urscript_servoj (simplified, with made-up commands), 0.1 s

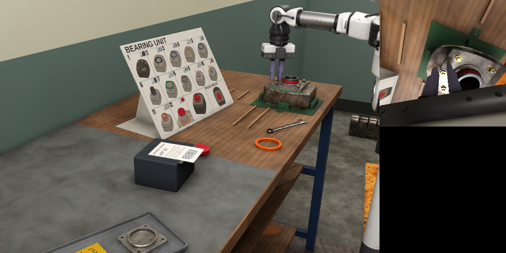R joints 51 104 -91 76 -76 92 49, 831 -125 943, 0 0 -100, -40 -92 -1, 18. Torso joints 582. Base. Camera -357 867 1360, 82 -43 -38, -47 -88 0
servoj([0.8815, 1.8075, -1.5963, 1.3207, -1.3334, 1.5988, 0.8502])
rq_move(214)
set_torso([0.582])
set_base([0.000, 0.000, 0.0000])

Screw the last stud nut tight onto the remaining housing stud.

servoj([0.8786, 1.8106, -1.5999, 1.3190, -1.3328, 1.6016, 0.8763])
set_base([0.000, 0.000, 0.0005])
